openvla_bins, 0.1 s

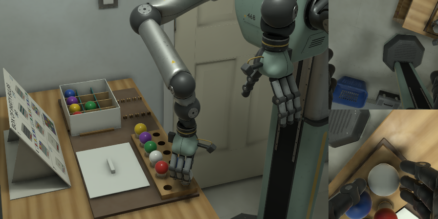R 67 195 1504, 0 86 51, -40 46 -79, 46, tips 0 -33 145, 23 31 146, 0 31 146, -23 31 146. L 246 -13 1140, 0 86 51, -55 -42 72, 126, tips 0 76 145, 23 -74 147, 0 -74 147, -23 -74 147. Base. Camera 1014, 0 -86 -51

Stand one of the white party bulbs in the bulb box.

128 128 128 128 128 128 76 128 131 128 128 125 128 128 125 128 128 126 128 128 128 128 128 128 128 255 128 128 128 128 128 128 128 128 128 128 128 128 128 128 128
